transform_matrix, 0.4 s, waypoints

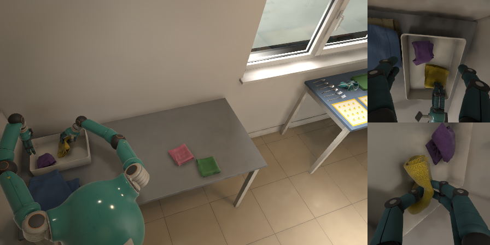R 668 2 103, 23 59 -77, 27 72 63, 7, tips 0 -15 145, 12 10 147, -12 9 147. L 648 175 225, 7 1 -100, 97 -21 7, 122, tips 0 70 146, 12 -69 146, -12 -70 146. Base. Camera -589 -16 1567, 51 -40 -76, -55 -83 7
right matrix: -0.934 0.272 0.233 0.668 0.358 0.725 0.589 0.002 -0.009 0.633 -0.774 0.103; gripper: 0.007; thumb: 0.000 -0.015 0.145; index: 0.012 0.010 0.147; middle: -0.012 0.009 0.147
left matrix: 0.213 0.975 0.070 0.648 0.977 -0.214 0.008 0.175 0.023 0.066 -0.998 0.225; gripper: 0.122; thumb: 0.000 0.070 0.146; index: 0.012 -0.069 0.146; middle: -0.012 -0.070 0.146
base: 0.000 0.000 0.000

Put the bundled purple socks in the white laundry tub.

right matrix: -0.943 0.261 0.207 0.663 0.333 0.752 0.569 -0.011 -0.007 0.605 -0.796 0.095; gripper: 0.000; thumb: 0.000 -0.002 0.139; index: 0.012 -0.002 0.141; middle: -0.012 -0.003 0.141
left matrix: 0.213 0.975 0.070 0.648 0.977 -0.214 0.008 0.175 0.023 0.066 -0.998 0.226; thumb: 0.000 0.070 0.145
